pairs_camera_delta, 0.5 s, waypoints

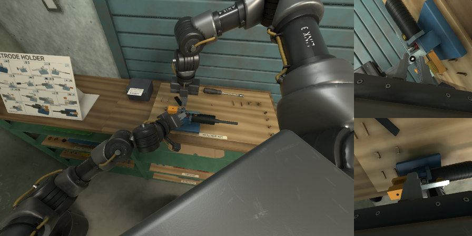R 32 -68 648, 0 61 79, 99 13 -10, 0. L 16 -7 610, 53 -33 78, -70 35 62, 20. Base. Head -30 52. Camera 593, 0 -62 -79

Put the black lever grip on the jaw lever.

R: position x=-5 y=-25 z=+13 rotation rx=+0.0 ry=+20.8 rz=+26.7 grip=+34 | L: position x=-107 y=+36 z=-53 rotation rx=-5.9 ry=-6.9 rz=+14.6 | base forward=+0 left=+0 turn_left=+0.0
